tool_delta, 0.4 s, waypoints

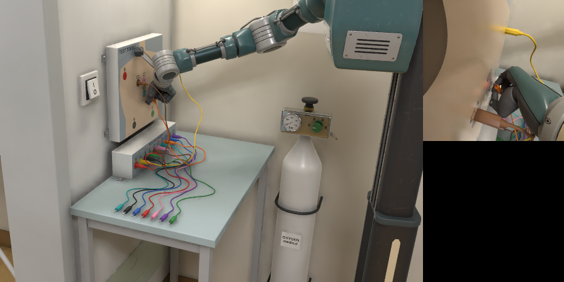R -188 471 1561, -47 86 18, 36 0 93, 0, tips 15 41 104, 20 50 106, 7 45 63, -10 43 56, -22 42 51. Base. Camera 656, 2 36 93, 100 -4 0

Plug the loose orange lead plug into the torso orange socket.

R504500501500500500500t505521486i504481485m500500499r500500500l500500500 B500500500
